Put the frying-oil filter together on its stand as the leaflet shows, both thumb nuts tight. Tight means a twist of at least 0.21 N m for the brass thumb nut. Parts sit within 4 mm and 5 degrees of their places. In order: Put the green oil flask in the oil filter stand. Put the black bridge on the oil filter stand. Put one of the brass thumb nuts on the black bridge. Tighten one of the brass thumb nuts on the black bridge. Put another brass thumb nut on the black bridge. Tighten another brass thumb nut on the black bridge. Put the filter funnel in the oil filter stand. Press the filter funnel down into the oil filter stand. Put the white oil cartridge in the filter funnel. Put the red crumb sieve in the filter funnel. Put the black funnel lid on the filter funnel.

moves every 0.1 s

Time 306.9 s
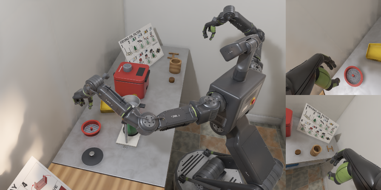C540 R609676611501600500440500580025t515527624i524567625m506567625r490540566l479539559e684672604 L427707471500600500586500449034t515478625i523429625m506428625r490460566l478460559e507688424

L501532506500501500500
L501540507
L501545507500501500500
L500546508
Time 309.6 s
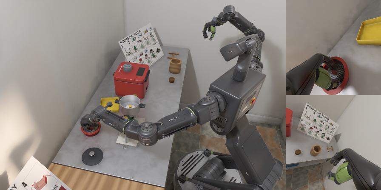C540 R609676611501600500440500580025t515527624i524567625m506567625r490540566l479539559e685672604 L426757477500600500584500447034t515478625i523429625m506428625r490460566l478460559e508702422

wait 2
L501498500
hold
Lt500494500i500504500m500504500
hold
Lt500494500i500504500m500504500
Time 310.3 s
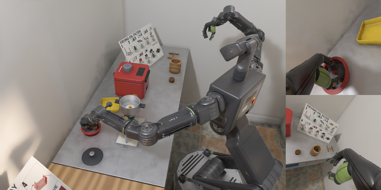C540 R609676611501600500440500580025t515527624i524567625m506567625r490540566l479539559e684672604 L425757476500600500585500447027t515474625i523432625m506431625r490460566l478460559e508702422

Lt500495500i500504500m500504500
Lt500496500i500504500m500504500
Lt500496500i500504500m500504500
Lt499496500i500504500m500504500
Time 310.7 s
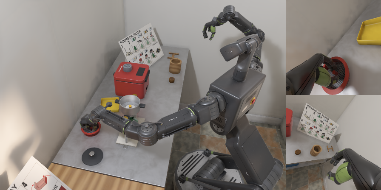C540 R609676611501600500440500580025t515527624i524567625m506567625r490540566l479539559e684672604 L425757476500600500585500447017t516468625i523436625m506436625r490460566l478460559e508702422

Lt499495500i500504500m500504500
Lt500495500i500504500m500504500
Lt500495500i500505500m500504500
Lt500500499i500505500m500505500
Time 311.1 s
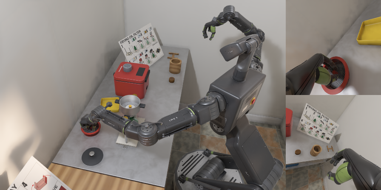C540 R609676611501600500440500580025t515527624i524567625m506567625r490540566l479539559e684672604 L425757476500600500585500447008t515464625i523441625m506440625r490460566l478460559e508702422

Lt500498499i500501500m500501500
Lt501492498i500502499m500502499r500500499
Lt502485495i499503498m500503497r500500497l500500498
Lt502483495i499506498m500506497l501500497
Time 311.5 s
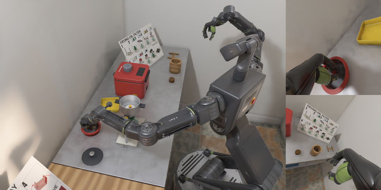C540 R609676611501600500440500580025t515527624i524567625m506567625r490540566l479539559e684672604 L425757476500600500585500447006t515463624i524442625m506440625r490460565l478460559e508702422

Lt501486495r500500497
L501492500m499507497r500500497l501499498
L502481500i498507497r500500497l500500498
L504468500r500500497l500500498
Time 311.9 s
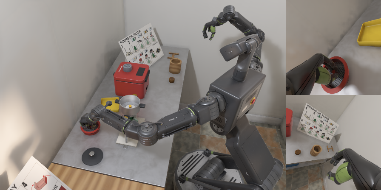C540 R609676611501600500440500580025t515527624i524567625m506567625r490540566l479539559e684672604 L425754477500600500585500447005t515461624i524442625m506440625r490460561l479460555e508701422

L509457499
L512451499r500499497l500499498
L513449499
L513449500500499500500
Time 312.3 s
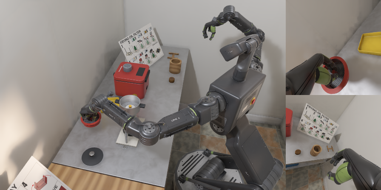C540 R609676611501600500440500580025t515527624i524567625m506567625r490540566l479539559e685672604 L430735476500600501585500447005t515461624i523442625m506440625r490459558l479459553e509696418

L513449500r499499498l500499498
L514449500
L514448499
L516449499m500508497r500498499
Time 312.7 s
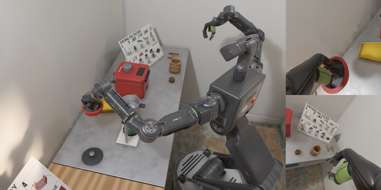C540 R609676611501600500440500580025t515527624i524567625m506567625r490540566l479539559e684672604 L435713476500600501585501448005t515461624i523442625m506440625r490458556l478458551e509692418

L520452500499499500500e500486503
L528457500
L537465499
L544475498
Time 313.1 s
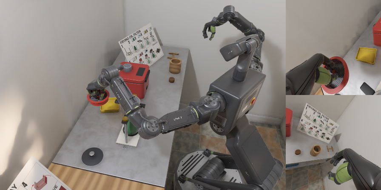C540 R609676611501600500440500580025t515527624i524567625m506567625r490540566l479539559e684672604 L447695476500600500586500448005t515461624i523442625m506441625r490457556l478458551e510687417

L549486498
L551494499
L552498499500499499500
L550499499
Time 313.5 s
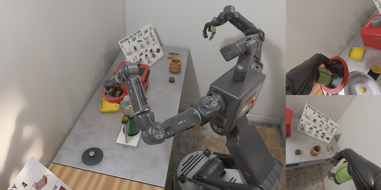C540 R609676611501600500440500580025t515527624i524567625m506567625r490540566l479539559e684672604 L468691476499600500586501449005t515461624i523442625m506441625r490457556l478458551e515687409

L548500500
L539504500t500488496
L523510500
L511511500
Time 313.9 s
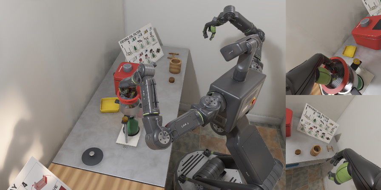C540 R609676611500600500440500580025t515527624i524567625m506567625r490540566l479539559e684672604 L484693476499600500586501449005t515462624i523443625m506441625r490457556l478458551e519688403

hold
hold
hold
hold
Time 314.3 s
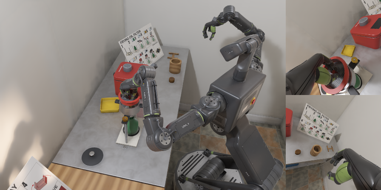C540 R609676611501600500440500580025t515527624i524567625m506567625r490540566l479539559e684672604 L485695476500600500586500449005t515462624i523443625m506441625r490457556l478458551e520688402

hold
L500500501
hold
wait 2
L501500499
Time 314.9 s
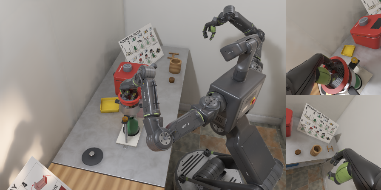C540 R609676611501600500440500580025t515527624i524567625m506567625r490540566l479539559e684672604 L485695476500600500586500449005t515462624i523443625m506441625r490457556l478458551e520688402

L502502499500500501500
L502504499
L502505499
L501505499
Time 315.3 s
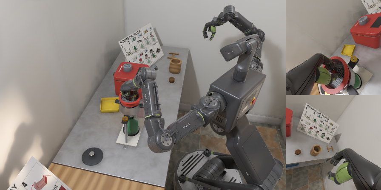C540 R609676611500600500440500580025t515527624i524567625m506567625r490540566l479539559e684672604 L485697476499600500586500449005t515462624i523443625m506441625r490457556l478458551e521689401

L500504500
L500504500
L501505500
L501505500
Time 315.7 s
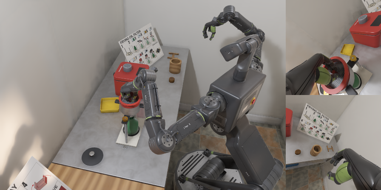C540 R609676611501600500440500580025t515527624i524567625m506567625r490540566l479539559e684672604 L485700476499600500586500449005t515462624i523443625m506441625r490457556l478458551e522689400

L500504500t499488495i499506498
L500504500
L500504500
L501504500
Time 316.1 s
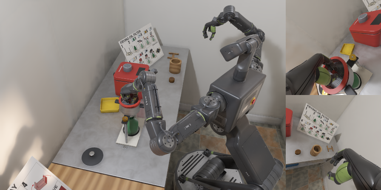C540 R609676611501600500440500580025t515527624i524567625m506567625r490540566l479539559e684672604 L485702476499600500586500449005t514462624i523443625m506441625r490457556l478458551e523689398

L501505500
L501505500
L500505500
L500504500
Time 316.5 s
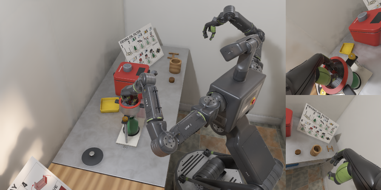C540 R609676611501600500440500580025t515527624i524567625m506567625r490540566l479539559e684672604 L485704476499600500586500449005t514462624i523443625m506441625r490457556l478458551e524689397

L501503500
L501502500
L501502501
L501503501500500500500
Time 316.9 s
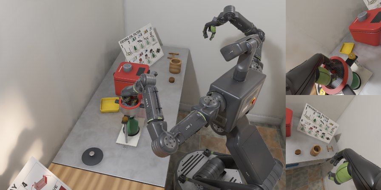C540 R609676611500600500440500580025t515527624i524567625m506567625r490540566l479539559e684672604 L485705476499600500586501449005t514462624i523443625m506441625r490457556l478458551e525689397

L500499500
L500499500
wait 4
Lt501489497i499505499
Lt500495499i500502500m500503499
L501499501t500501500i500499500m500499500
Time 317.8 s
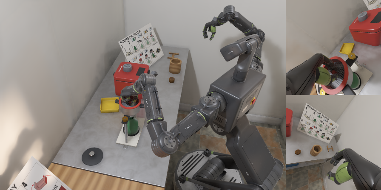C540 R609676611500600500440500580025t515527624i524567625m506567625r490540566l479539559e684672604 L485705476499600500586501449006t514463624i524443625m506441625r490457556l478458551e525689397

Lt500502500i500497500m500497500
L501500500t500504500i500495500m500496500
Lt500514500i501487500m500487500r500501502l500501501
Lt501518500i500484500m500484500r500502506l501502505
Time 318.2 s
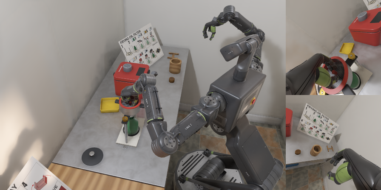C540 R609676611500600500440500580025t515527624i524567625m506567625r490540566l479539559e684672604 L485705476499600500586501449024t514472624i524434625m506431625r490457557l478459552e525689397

Lm501489500r500501504l500501504
Lr500502506l501502504
Li500498500r500501505l501502503
Lt500504500m500498500r500502503l501501503
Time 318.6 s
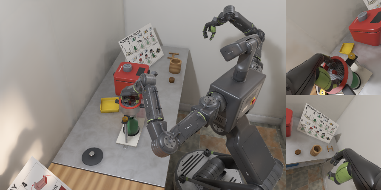C540 R609676611500600500440500580025t515527624i524567625m506567625r490540566l479539559e684672604 L485705476499600500586501449040t515480624i524424625m506426625r490460564l479462557e525689397

Lm500497500r500500502
Lt500505501m500496501l500500501
Lr500500501l500500501
Lt501506501m500495501r500500501
hold
L501499500
L501491500t501506500m500495501
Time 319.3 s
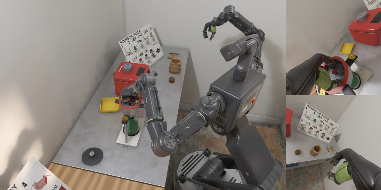C540 R609676611500600500440500580025t515527624i524567625m506567625r490540566l479539559e684672604 L485704476499600500586500449043t515482625i524424625m506424625r490460566l479461559e525689397

L500481500
L494472496t500501499m500499500
L488466490t500497499m500502499
L480467481
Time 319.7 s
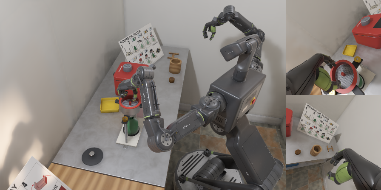C540 R609676611500600500440500580025t515527624i524567625m506567625r490540566l479539559e684672604 L482692473499600500586501449046t516484624i524424625m506422625r490460566l479461559e521688401

L472474474t499498500
L469491471m500501500
L469511472
L472526474
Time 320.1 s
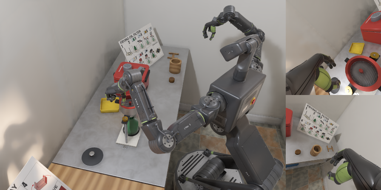C540 R609676611500600500440500580025t515527624i524567625m506567625r490540566l479539559e684672604 L468692460500600500586500449044t515483624i524424625m506423625r490460566l479461559e522688399

L475533477
L477537479
L477538479
L477537479500500500500
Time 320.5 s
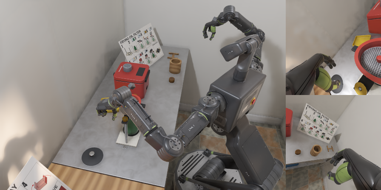C540 R609676611500600500440500580025t515527624i524567625m506567625r490540566l479539559e684672604 L458708450500600500586500449044t515483624i524424625m506424625r490460566l479461559e530688392

L477537479e506502494
L477537480
L477537480
L477538479
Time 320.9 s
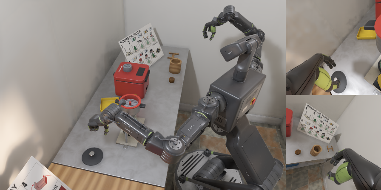C540 R609676611500600500440500580025t515527624i524567625m506567625r490540566l479539559e684672604 L448725441500600500586500449044t515483624i524424625m506424625r490460566l479461559e532689391

L477537479
L479534482
L482530484
L486522487
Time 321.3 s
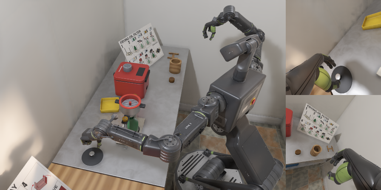C540 R609676611500600500440500580025t515527624i524567625m506567625r490540566l479539559e684672604 L439740433500600500586500449044t515483624i524424625m506424625r490460566l479461559e529690393

L490515491
L495508496
L499502499
hold
hold
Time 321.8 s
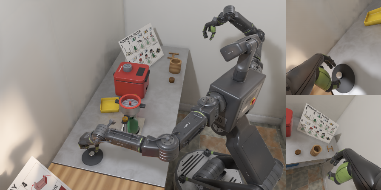C540 R609676611501600500440500580025t515527624i524567625m506567625r490540566l479539559e684672604 L437743431500600500586500449044t515483624i524424625m506424625r490460566l479461559e528690394

hold
hold
L500506500t500503500i500497500m500497500
L499513500500500499500
L499519500i500497500
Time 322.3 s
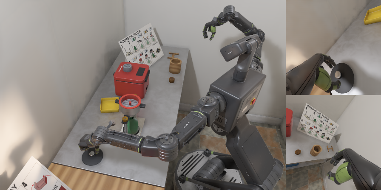C540 R609676611501600500440500580025t515527624i524567625m506567625r490540566l479539559e684672604 L436747430500600500586500449049t515485624i524422625m506421625r490460566l479461559e527690395

L499521499
L500517499
L501512500
L501506501
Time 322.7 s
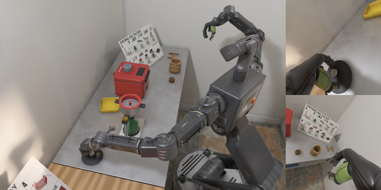C540 R609676611501600500440500580025t515527624i524567625m506567625r490540566l479539559e684672604 L436755430501600500586500449050t515486624i524421625m506421625r490460566l479461559e526691396

L501501501
hold
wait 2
Lt500494500i500505500m500505500
hold
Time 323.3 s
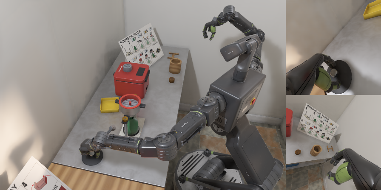C540 R609676611501600500440500580025t515527624i524567625m506567625r490540566l479539559e684672604 L436755430500600500586500449045t515483624i524423625m506423625r490460566l479461559e526691396

Li500505500m500505500
Lt500496500i500505500m500505500
Lt500497500i500505500m500505500
Lt500497500i500504500m500505500
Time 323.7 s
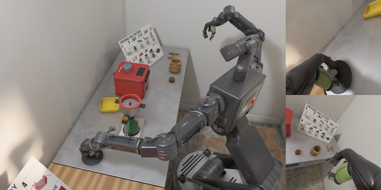C540 R609676611501600500440500580025t515527624i524567625m506567625r490540566l479539559e684672604 L436755430500600500586500449034t515478624i524430625m506430625r490460566l479461559e526691396

Lt500497500i500505500m500505500
Lt500496500i500504500m500505500
Lt500496500i500505500m500505500
Lt500496500i500505500m500499500
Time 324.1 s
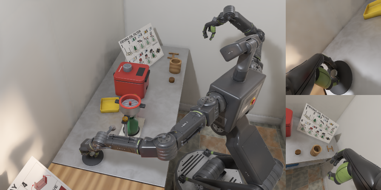C540 R609676611501600500440500580025t515527624i524567625m506567625r490540566l479539559e684672604 L436755430500600500586500449024t515474624i524435625m506435626r490460566l479461559e526691396

Lt500496500i500505500m500498500
Lt500501500i500505500
Lt500498500i500501500m500502500
Lt501492498i499503499m500505499r500500499l500499499
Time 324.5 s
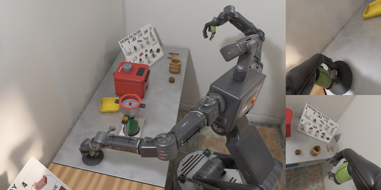C540 R609676611501600500440500580025t515527624i524567625m506567625r490540566l479539559e684672604 L436755430500600500586500449023t515474625i524438626m506434625r490460566l479461559e526691396

Lt501485497i499505498m500507498r500500497l501500498
Lt502484495i499507497m500507497l501499497
L501497501t501487497i499507498m500506498r500500497
L501487501t501488497r500500497l501500497
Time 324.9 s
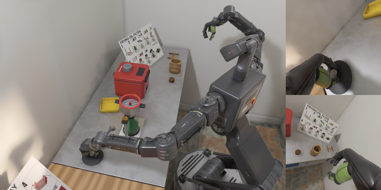C540 R609676611501600500440500580025t515527624i524567625m506567625r490540566l479539559e684672604 L436754430501600500586499449020t515471624i524438625m507435625r490460563l479460556e526691396

L503474503r500500497l500500498
L509464508m499506498r500500497l500500498
L515457513r500500497l500500498
L518454515t501486496i499508497m499507497l500499498
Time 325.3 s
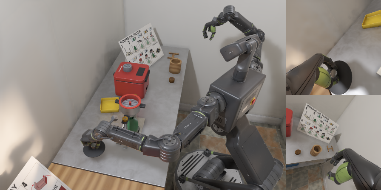C540 R609676611501600500440500580025t515527624i524567625m506567625r490540566l479539559e684672604 L440738434500600500586500449020t515471624i524438625m506436625r490460559l479460553e529689393

L519453517t502484495m500508497r500499498l500499498e506500494
L519453518t502483495i498509497e504502497
L518454517i498508498r500499498l500499499
L519454517r499499499
